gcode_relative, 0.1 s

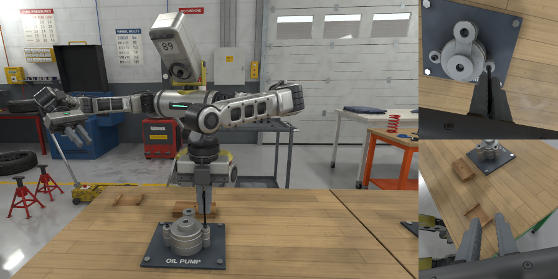R 470 -131 212, 1 77 -64, 100 0 0, 21. L 497 327 115, 0 0 -100, -39 92 0, 5. Base. Camera 911 562 404, -85 -45 -26, -47 88 -1

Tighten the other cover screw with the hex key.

T2 G91 G1 X-0.4 Y-1.4 Z0.0 A-0.1 B-0.1 C-10.9 S0.0
